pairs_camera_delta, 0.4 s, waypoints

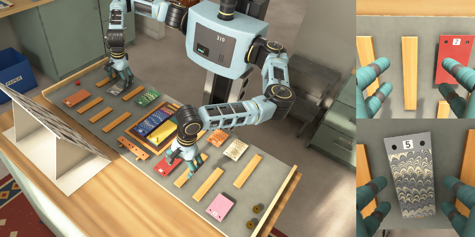R -267 -178 1292, -6 70 71, -78 -48 40, 68, tips 19 -42 131, 19 42 131, -19 42 131, -19 -42 131. L 17 158 940, -6 70 72, -78 -48 40, 63, tips 19 40 131, 19 -39 131, -19 -39 131, -19 39 131. Base. Camera 862, 6 -70 -71

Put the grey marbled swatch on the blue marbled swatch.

R: position x=-14 y=+11 z=-27 rotation rx=-0.1 ry=-2.3 rz=-2.2 grip=-11 thumb thumb_x=+0 thumb_y=+4 thumb_z=+0 index index_x=+0 index_y=-5 index_z=+0 middle middle_x=+0 middle_y=-5 middle_z=+0 ring ring_x=+0 ring_y=+4 ring_z=+0 | L: position x=+0 y=+0 z=+0 rotation rx=+0.1 ry=+0.0 rz=+0.0 grip=+1 thumb thumb_x=+0 thumb_y=+0 thumb_z=+0 index index_x=+0 index_y=+0 index_z=+0 middle middle_x=+0 middle_y=+0 middle_z=+0 ring ring_x=+0 ring_y=+0 ring_z=+0 | base forward=+0 left=+0 turn_left=+0.0
